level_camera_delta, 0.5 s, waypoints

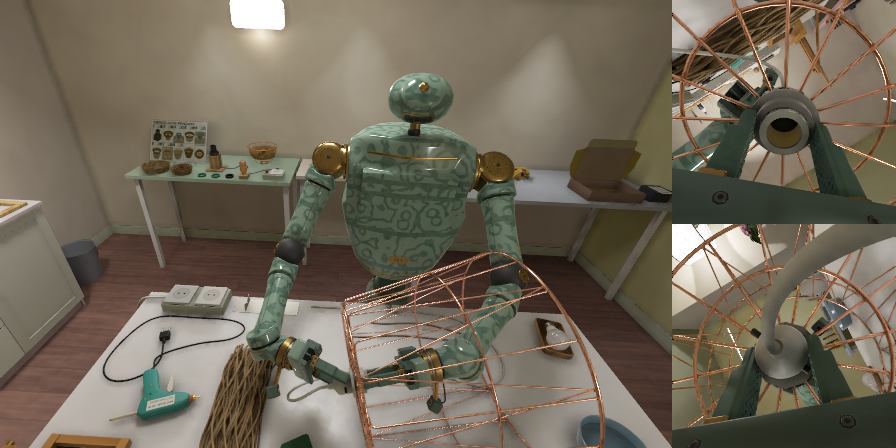R 38 630 414, 89 2 -46, 11 96 24, 38. L 90 624 416, -98 16 -14, -2 -70 -72, 48. Base. Camera 794, 2 51 86, 100 -3 0

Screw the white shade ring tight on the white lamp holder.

R500499500500502499462 L500500500624479519520 B500500500
